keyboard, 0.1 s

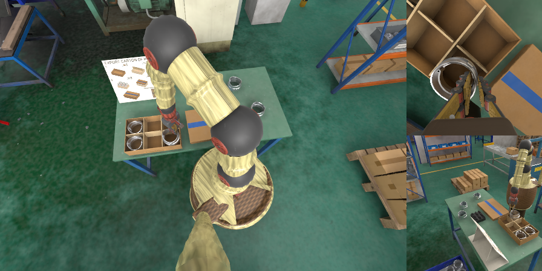R -177 897 419, -2 100 2, 61 0 79, 15. Base. Camera 1021, 0 92 39, 100 0 0

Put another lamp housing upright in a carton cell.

> a1 f9 w1 x15
